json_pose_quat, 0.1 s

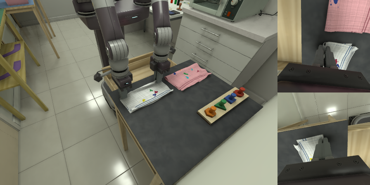R 558 -237 804, 6 0 -100, -100 1 -6, 3. L 554 -32 804, 5 1 -100, 100 -1 5, 9. Base. Camera 922 -390 1256, -56 37 -74, 53 85 2
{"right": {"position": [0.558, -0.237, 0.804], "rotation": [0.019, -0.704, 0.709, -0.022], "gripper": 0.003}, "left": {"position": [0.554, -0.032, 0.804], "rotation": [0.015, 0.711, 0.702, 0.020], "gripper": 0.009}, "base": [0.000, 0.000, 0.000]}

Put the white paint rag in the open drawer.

{"right": {"position": [0.557, -0.236, 0.806], "rotation": [0.019, -0.705, 0.709, -0.023], "gripper": 0.000}, "left": {"position": [0.554, -0.031, 0.805], "rotation": [0.015, 0.711, 0.702, 0.019], "gripper": 0.000}}
